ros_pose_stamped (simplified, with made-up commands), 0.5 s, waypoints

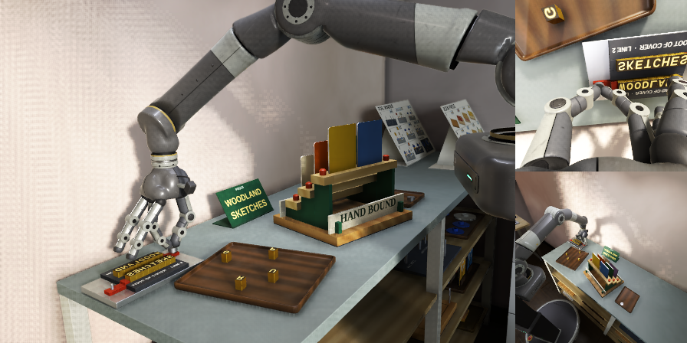R 764 -118 937, 1 2 -100, 53 85 2, 0, tips 0 -13 176, 30 114 165, 0 9 179, -30 114 165. Base. Camera 293 763 1297, 27 -94 -21, -96 -26 -5
pose: {position: {x: 0.7642, y: -0.1178, z: 0.9365}, orientation: {x: 0.273, y: 0.962, z: 0.010, w: 0.003}}
gripper: {position: 0.0000}
thumb: {thumb_x: 0.0000, thumb_y: -0.0128, thumb_z: 0.1758}
index: {index_x: 0.0303, index_y: 0.1141, index_z: 0.1653}
middle: {middle_x: 0.0000, middle_y: 0.0091, middle_z: 0.1786}
ring: {ring_x: -0.0303, ring_y: 0.1141, ring_z: 0.1653}
base: {forward: 0.0000, left: 0.0000, turn_left: 0.000}

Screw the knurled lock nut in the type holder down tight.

pose: {position: {x: 0.7657, y: -0.1211, z: 0.9344}, orientation: {x: 0.728, y: 0.686, z: 0.008, w: 0.009}}
thumb: {thumb_x: 0.0000, thumb_y: -0.0027, thumb_z: 0.1710}
index: {index_x: 0.0303, index_y: 0.0988, index_z: 0.1750}
middle: {middle_x: 0.0000, middle_y: -0.0077, middle_z: 0.1707}
ring: {ring_x: -0.0303, ring_y: 0.0988, ring_z: 0.1751}
